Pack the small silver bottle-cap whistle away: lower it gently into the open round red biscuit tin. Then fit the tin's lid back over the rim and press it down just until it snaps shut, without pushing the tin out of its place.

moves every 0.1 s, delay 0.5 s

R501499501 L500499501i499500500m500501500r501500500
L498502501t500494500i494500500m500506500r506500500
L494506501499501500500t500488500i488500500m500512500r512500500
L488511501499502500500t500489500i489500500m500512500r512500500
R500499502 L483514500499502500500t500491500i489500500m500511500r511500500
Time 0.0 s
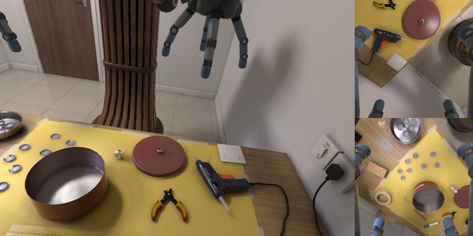C535 R379543370500600500600500493196t500390679i609500679m500609679r391500679e317487454 L524540386500600500400500507195t500610679i610500679m500390679r390500679e440484445

L479518500498503500500t500494500i489500500m500511500r511500500
L475522500498504500500t500495500i489500500m500511500r511500500e480511509
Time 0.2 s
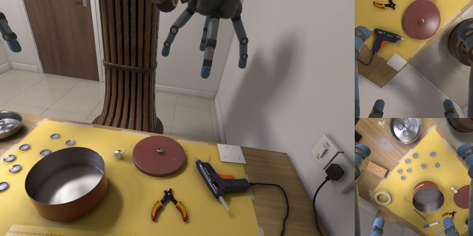C535 R379543370500600500600500493196t500390679i609500679m500609679r391500679e318487454 L524540386500600500400500507195t500609679i609500679m500391679r391500679e440484445

L473524500498503500500t500495500i489500500m500511500r511500500e479512510
L473524500498503500500t500493500i489500500m500511500r511500500e479514510
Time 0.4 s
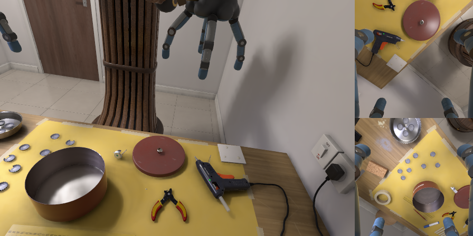C535 R379543370500600500600500493196t500390679i609500679m500609679r391500679e318487454 L522542386500600499400500508181t500601679i600500679m500399679r399500679e438485446

L473524499497504500500t500492500i489500500m500511500r511500500e480514510
L472525500497504500500t500491500i489500500m500512500r512500500e481515510
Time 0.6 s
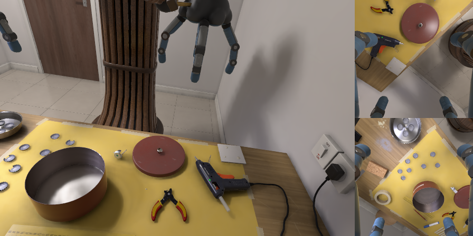C535 R379543370500600500600500493196t500390679i609500679m500609679r391500679e318487454 L518546385500600499400500510170t500596679i595500679m500406679r406500679e435487447

L472525500498504500500t500491500i488500500m500512500r512500500e481515511
L473524500498503500500t500491500i488500500m500512500r512500500
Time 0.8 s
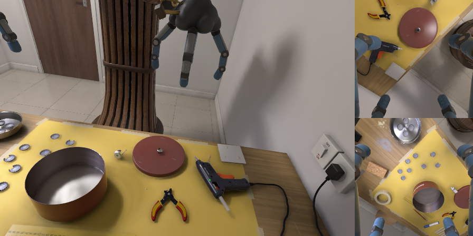C535 R379543370500600500600500493196t500390679i609500679m500609679r391500679e318487454 L512552385500600497401500513160t500592679i587500679m500413679r413500679e430489449

L473525499498503500500t500491500i488500500m500512500r512500500
L473525499498504500500t500491500i488500500m500512500r512500500
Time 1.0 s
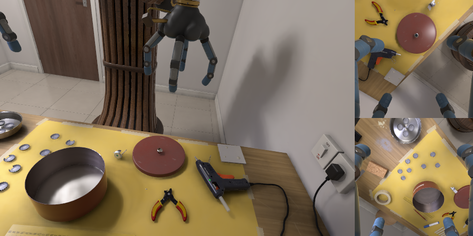C535 R379543370500600500600500493196t500390679i609500679m500609679r391500679e318487454 L506557384500600495401501515149t500588679i581500679m500419679r419500679e425491451

L473525500497504500500t500490500i488500500m500512500r512500500e485515511
L473524500497504500500t500488500i488500500m500512500r512500500e486512512
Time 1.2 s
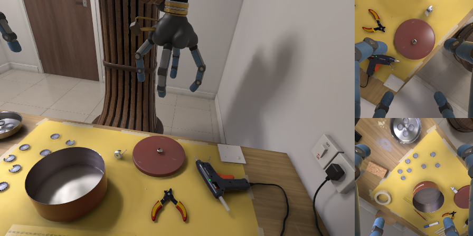C535 R379543370500600500600500493196t500390679i609500679m500609679r391500679e318487454 L500563384500600493402501518136t500582679i574500679m500426679r426500679e420494454

L474525499498504500500t500488500i487500500m500513500r513500500
L475527499498503500500t500488500i487500500m500513500r513500500
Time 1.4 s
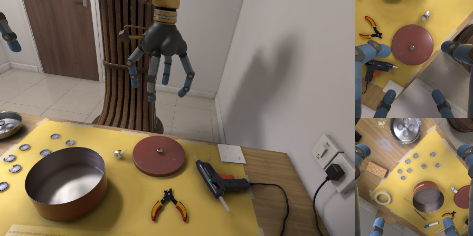C535 R379543370500600500600500493196t500390679i609500679m500609679r391500679e318487454 L493568383500600492402502520123t500576679i567500679m500434679r434500679e415497457

L477528499497503501500t500487500i487500500m500513500r513500500
L479530498497504501500t500487500i494500500m500506500r506500500e491517508
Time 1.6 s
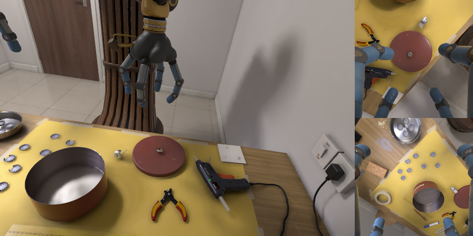C535 R379543370500600500600500493196t500390679i609500679m500609679r391500679e318487454 L487574382500600491403503524110t500571679i560500679m500441679r441500679e411501460

L482531497498503500500t500487500i494500500m500506500r506500500e494517505
L485533497498503500500t500491499i498500499m500502499r502500499e496520503
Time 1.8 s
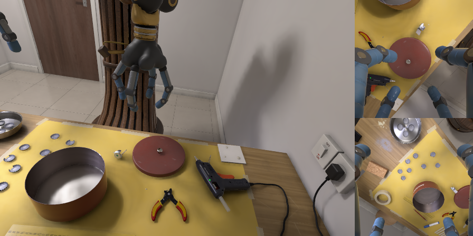C535 R379543370500600500600500493196t500390679i609500679m500609679r391500679e318487454 L481580382500599489404503526095t500563679i553500679m500448679r448500679e407503463

Re503504497 L490533496t500493498i486500496m500513496r513500496e499521499
L493532496499502500500t500497500i498500500m500501500r501500500e501522497
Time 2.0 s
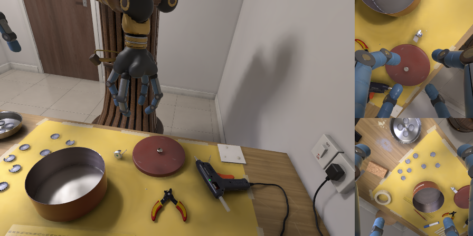C535 R379543370500600500600500493196t500390679i609500679m500609679r391500679e318487454 L475586381500599487404504529080t500556679i545500679m500456679r456500679e404507465

L496529496498502500500t500497499i496500499m500504499r504500499e503519496
Re503504497 L499525498t500490496i489500495m500511495r511500495e503516496
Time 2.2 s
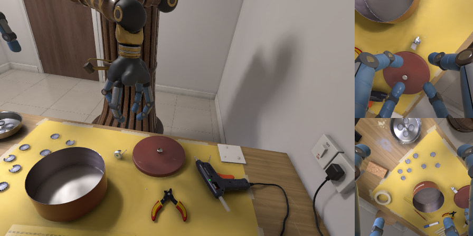C535 R379543370500600500600500493196t500390679i609500679m500609679r391500679e318487454 L470593380499599485405504531067t500547679i540500679m500460679r460500679e402511468

L500517498499501501500t500499500i501500500m500499500r499500500
L500511499t500501502i506500502m500494502r494500502
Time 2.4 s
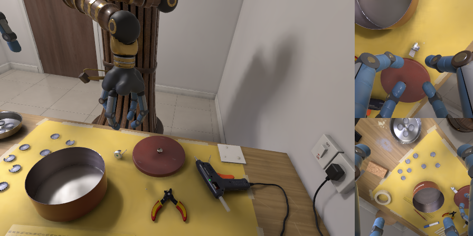C535 R379543370500600500600500493196t500390679i609500679m500609679r391500679e318488454 L467601379499599484406505533059t500541679i538500679m500463679r463500679e401515469

L501507500
hold
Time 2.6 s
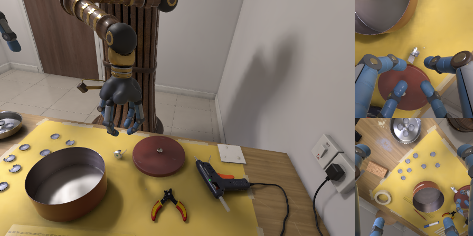C535 R379543370500600500600500493196t500390679i609500679m500609679r391500679e318487453 L466608378499599484406505534052t500539678i533500678m500467678r467500678e401519469

hold
hold
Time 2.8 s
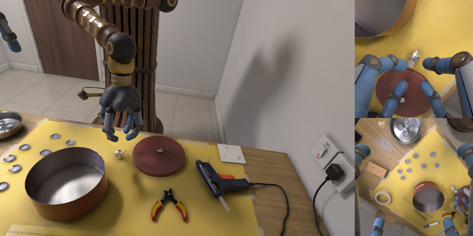C535 R379543370500600500600500493196t500390679i609500679m500609679r391500679e318488453 L465613377499599483406505535041t500533676i528500675m500472675r472500675e401522468

hold
hold
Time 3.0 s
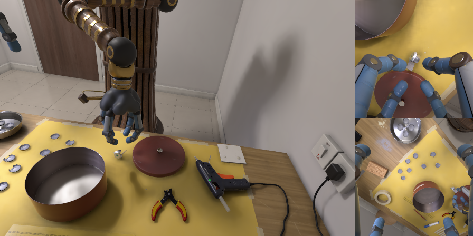C535 R379543370500600500600500493196t500390679i609500679m500609679r391500679e318488453 L465616376499599483407505535050t500536678i533500678m500466678r466500678e401524468

L502498501
hold
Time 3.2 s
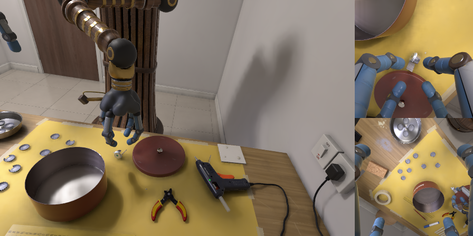C535 R379543370500600500600500493196t500390679i609500679m500609679r391500679e318488453 L465616376499599483407505535053t500537679i536500679m500464678r464500678e401524468

hold
L501501501
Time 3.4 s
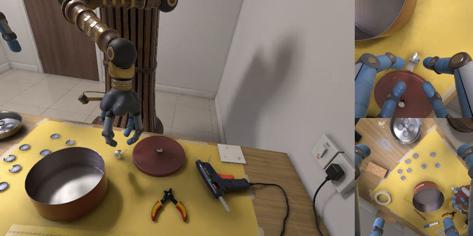C535 R379543370500600500600500493196t500390679i609500679m500609679r391500679e318488453 L465616376499599483407505535053t500537679i536500679m500464679r464500679e401524468

L500508500
L500517498
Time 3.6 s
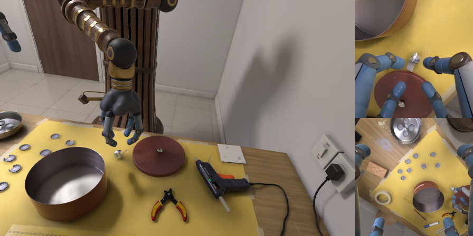C535 R379543370500600500600500493196t500390679i609500679m500609679r391500679e318488453 L465616376499599483407505535053t500537679i536500679m500464679r464500679e401524468

L500523497
L499525497e505516496
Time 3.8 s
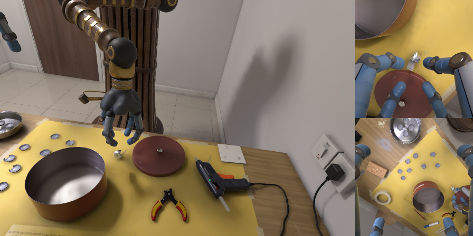C535 R379543370500600500600500493196t500390679i609500679m500609679r391500679e318488453 L466615376499599483407505535053t500537679i536500679m500464679r464500679e401524468

L498521498e504512497
L498515499e504511497
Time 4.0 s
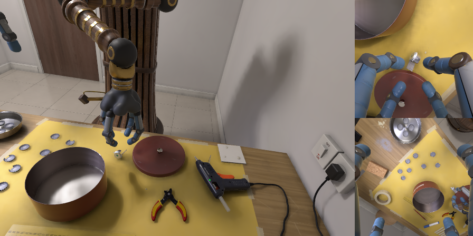C535 R379543370500600500600500493196t500390679i609500679m500609679r391500679e318488453 L465616376498599483407505535053t500537679i536500679m500464679r464500679e401524468

L498511499e503508498
L498509500
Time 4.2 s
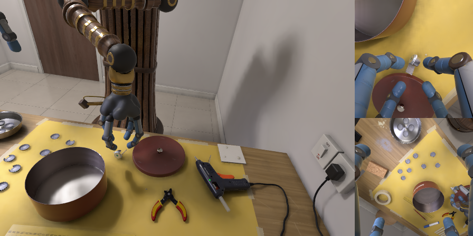C535 R379543370500600500600500493196t500390679i609500679m500609679r391500679e318488453 L465621376499599483407505535054t500537679i536500679m500464679r464500679e402527467

L499505501
hold
